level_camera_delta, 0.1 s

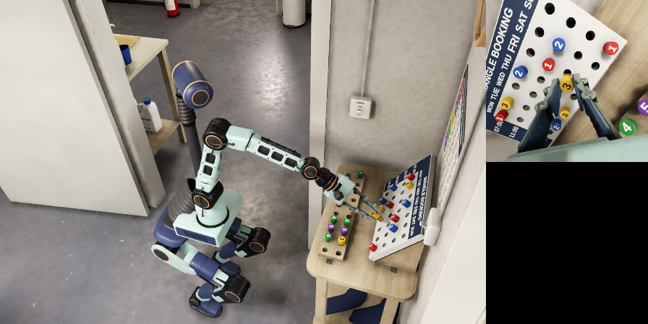R 350 1206 974, 76 57 -32, -65 57 -50, 24. Base. Camera 2115, -7 68 73, 100 10 0

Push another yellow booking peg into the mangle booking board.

R503503498500500500476 B500500500
